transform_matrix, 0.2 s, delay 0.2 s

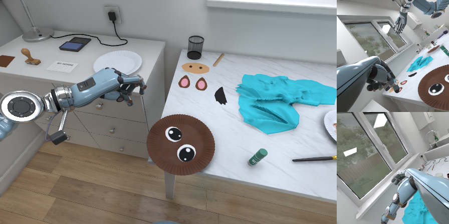R 567 -210 429, 78 55 -30, 59 -81 3, 108, tips 16 23 126, 25 155 127, 7 155 127, -11 156 122, -28 156 103. L 457 181 152, 35 -36 -87, -60 62 -50, 10, tips 17 -65 127, 16 -112 128, 7 -70 81, -9 -63 72, -20 -61 63. Camera 157 16 478, 62 13 -77, 21 -98 0
right matrix: 0.229 0.588 0.776 0.567 0.201 -0.808 0.554 -0.210 0.953 0.029 -0.303 0.429; gripper: 0.108; thumb: 0.016 0.023 0.126; index: 0.025 0.155 0.127; middle: 0.007 0.155 0.127; ring: -0.011 0.156 0.122; little: -0.028 0.156 0.103
left matrix: -0.717 -0.603 0.350 0.457 -0.697 0.623 -0.356 0.181 -0.004 -0.499 -0.867 0.152; gripper: 0.010; thumb: 0.017 -0.065 0.127; index: 0.016 -0.112 0.128; middle: 0.007 -0.070 0.081; ring: -0.009 -0.063 0.072; little: -0.020 -0.061 0.063

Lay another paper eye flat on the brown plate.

done
